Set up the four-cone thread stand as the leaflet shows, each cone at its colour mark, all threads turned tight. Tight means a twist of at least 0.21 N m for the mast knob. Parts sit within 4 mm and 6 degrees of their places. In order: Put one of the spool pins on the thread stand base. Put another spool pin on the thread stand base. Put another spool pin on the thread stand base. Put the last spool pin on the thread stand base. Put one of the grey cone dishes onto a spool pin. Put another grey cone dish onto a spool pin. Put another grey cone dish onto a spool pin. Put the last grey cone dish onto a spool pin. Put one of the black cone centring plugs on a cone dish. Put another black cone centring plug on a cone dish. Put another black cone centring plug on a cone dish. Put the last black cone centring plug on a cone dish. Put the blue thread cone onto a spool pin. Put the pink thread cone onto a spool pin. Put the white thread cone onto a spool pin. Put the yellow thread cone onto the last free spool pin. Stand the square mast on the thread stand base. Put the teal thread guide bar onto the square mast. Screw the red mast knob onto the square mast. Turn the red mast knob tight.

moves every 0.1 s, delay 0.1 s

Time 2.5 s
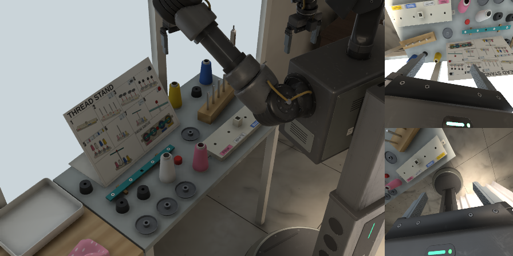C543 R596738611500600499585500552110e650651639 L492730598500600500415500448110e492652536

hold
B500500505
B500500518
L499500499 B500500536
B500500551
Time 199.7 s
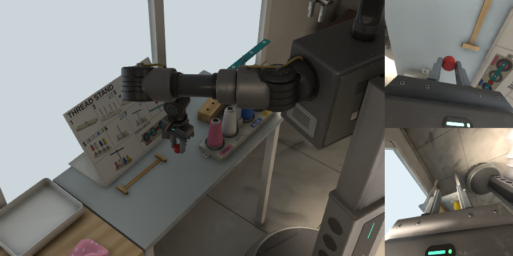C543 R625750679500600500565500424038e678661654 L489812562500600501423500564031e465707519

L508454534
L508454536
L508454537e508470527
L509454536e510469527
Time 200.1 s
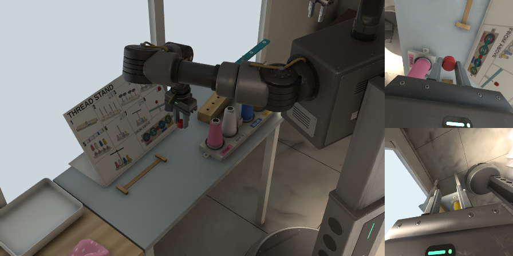C543 R625750680500600500565500424038e678661654 L492793576500600500423500564031e466696527

L510454536e512470527
L512455535e515470528
L516455533e519463529
L521455530e520462526
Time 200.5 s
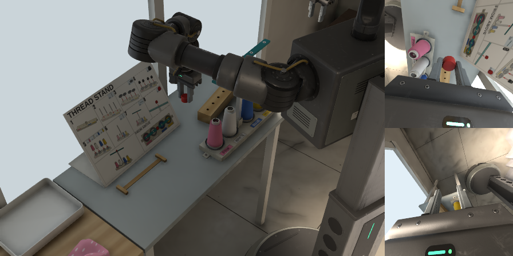C543 R625750679500600500565500424038e678661654 L496778588500600500423500564031e471684538

L527455527e523460524
L533457523e525461522
L537459519e526464521
L542463514
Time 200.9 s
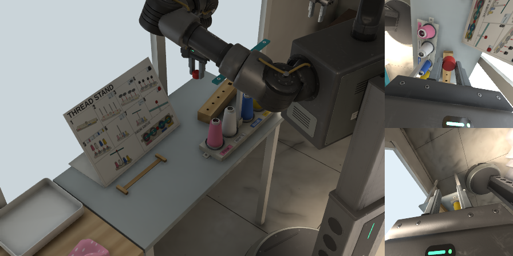C543 R625750680500600500565500424038e678661654 L508758600500600500423500564031e480669548

L545465510e527470517
L548469506e530467515
L550471502e530470514
L550474500
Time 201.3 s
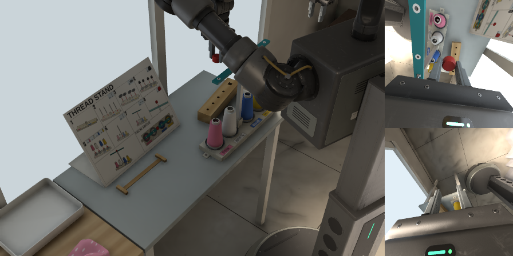C543 R624750680500600500565500424038e678661654 L526744604500600500423500564031e491656555

L547477499
L537484499
L526494499
L515502500
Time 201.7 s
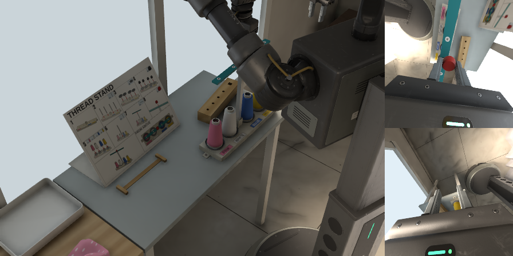C543 R625750680500600500565500424038e678661654 L543736603499600500423500564031e501649560

L507506500
L502505500
hold
hold
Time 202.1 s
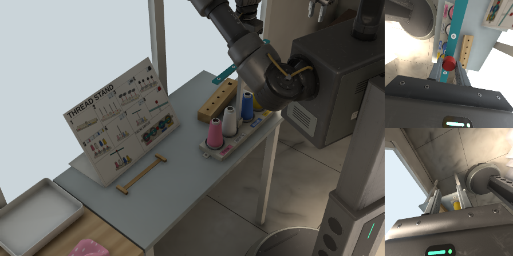C543 R625750680500600500565500424038e678661654 L546738603500600500423500564031e503649562

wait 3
L500503500
L501506500
L501509499
L501509499
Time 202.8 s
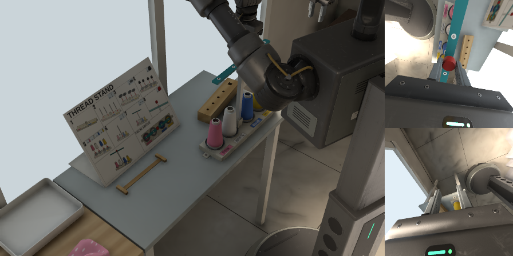C543 R625750679500600500565500424038e678661654 L546739603500600500423500564031e503650563

L500509500
L500509500
L500507500
L500505500
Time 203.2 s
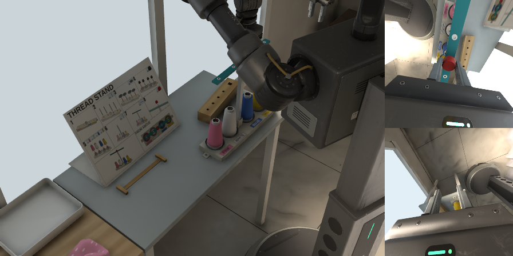C543 R625750680500600500565500424038e678661654 L546743603500600500423500564031e503653564

hold
L500502499
hold
hold
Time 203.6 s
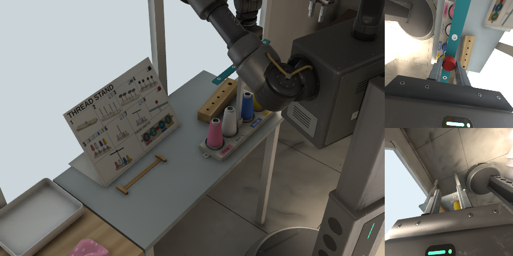C543 R625750679500600500565500424038e678661654 L546744603500600500423500564031e503653565

hold
L500502500500513500500e502497499
L500502500500527500500
L500502500500543500500
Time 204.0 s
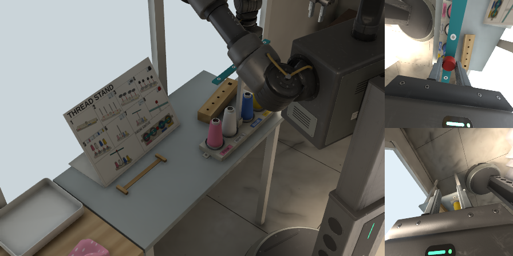C543 R625750679500600500565500424038e678661654 L546744603500600500426500568031e503653564

L499502500500553500500
L499502500500559500500e504493499
L500502500500560500500
L500501500500561500500
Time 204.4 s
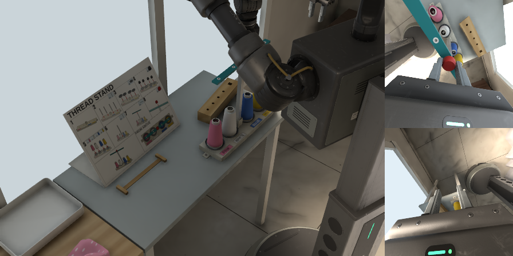C543 R625750679500600500565500424038e678661654 L546744603500600500494500600031e504651564

L500501500500561500500e504493498
L499501500500561500500
L500501500500561500500
L500501500500561500500e504493498
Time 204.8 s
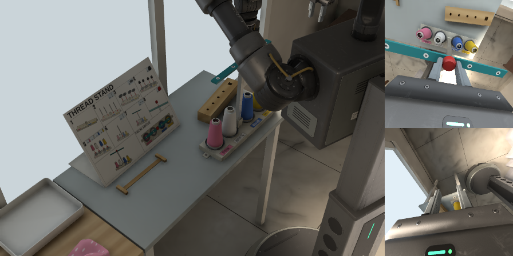C543 R625750679500600500565500424038e678661654 L546744603500600500569500572031e506648563

L500501500500561500500
L500501500500561500500
L500501500500561500500e505492498
L499500500500560499500
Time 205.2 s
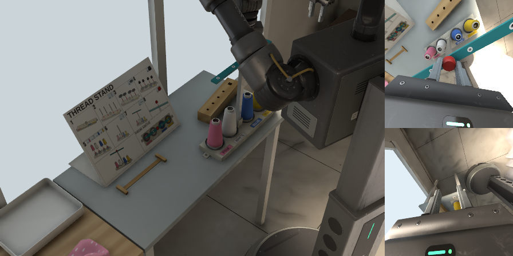C543 R625750679500600500565500424038e678661654 L546744603500600500600500497031e508645563

L499500500500560499500
L500500500500561499500e506492498
L501500500500561500500
L501500499500560499500
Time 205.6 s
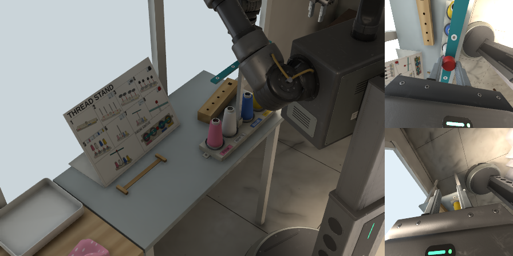C543 R625750679500600500565500424038e678661654 L546744603500600499573500432031e510642562

L500500500500559499500
L500500500500560499500e507492498
L500500500500560499500
L500499499500561500500
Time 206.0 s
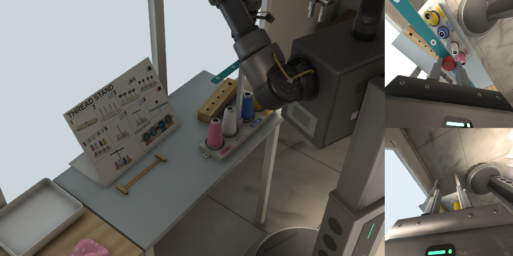C543 R625750680500600500565500424038e678661654 L546744604500600500489500401031e513640562

L500499499500559500500
L500499500500550500500
L500499500500538500500
L500499500500522500500
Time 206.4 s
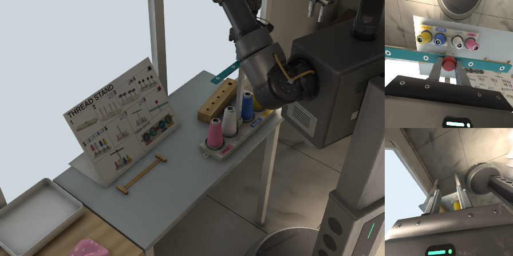C543 R625750680500600500565500424038e678661654 L546744603500600500425500434031e515637561

hold
hold
hold
L500499499501501500513
hold
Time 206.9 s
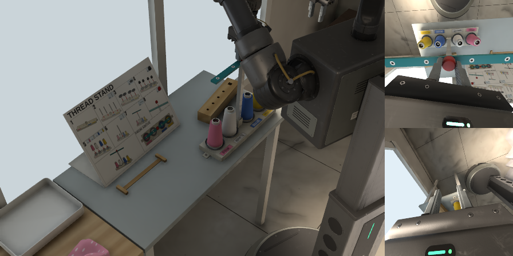C543 R625750680500600500565500424038e678661654 L546744603500600499417500444031e516637561

hold
hold
L500500500500492500500e503499500
L500500500500480500500
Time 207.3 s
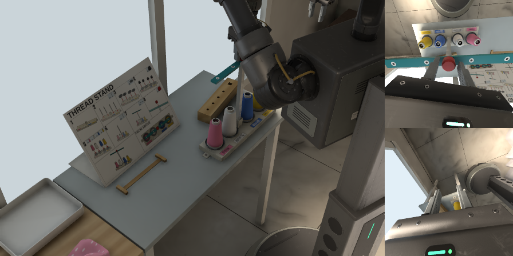C543 R625750679500600500565500424038e678661654 L546744603500600500417500445044e515636561

L500500500500464500500
L500500500500450500500
L500500500500440500500
L500500500500437500500e494506502
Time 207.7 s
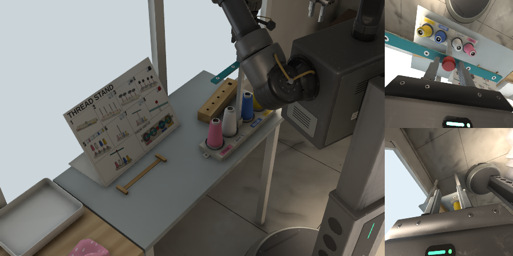C543 R625750679500600500565500424038e678661654 L546744603500600500448500414044e514638561

L500500500500436500500
L500500500500436500500
L500500500500437500500e493507501
L500500500500437499500
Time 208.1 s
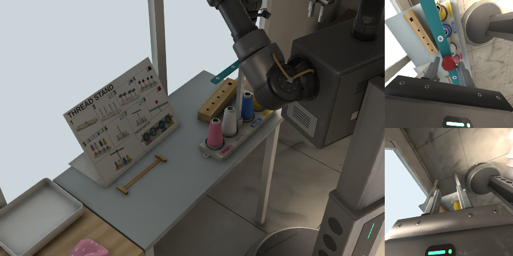C543 R625750680500600500565500424038e678661654 L546744603500600500532500405044e512641562

L500500500500436500500
L500500499500436500500e494506501
L500500499500437500500
L500500500500437500500
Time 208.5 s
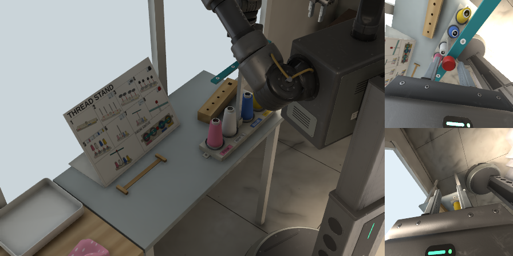C543 R625750680500600500565500424038e678661654 L546744603500600500597500474044e509644562

L500500500500437500500e495507502
L500500500500436500500
L500500500500436500500
L500500500500436500500e496507501
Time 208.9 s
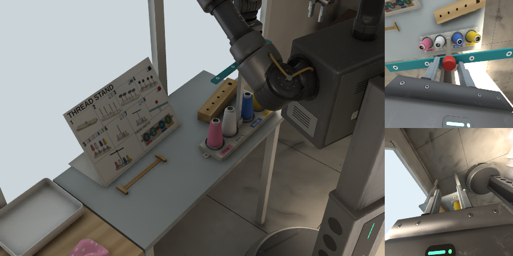C543 R625750680500600500565500424038e678661654 L546744603500600500582500558044e506646563

L500500500500437500500
L500500500500437500500
L500500499500437500500e496507502
L500500499500436500500
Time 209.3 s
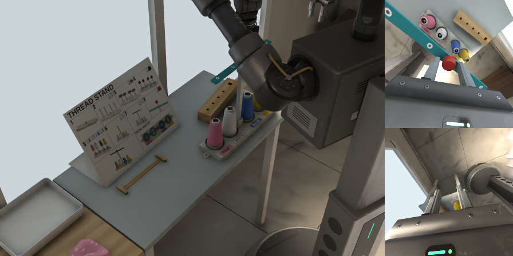C543 R625750679500600500565500424038e678661654 L546744604500600500519500598044e505650564

L500500499500436499500
L500500500500437499500e496506501
L500500500500437500500
L500500500499437500500
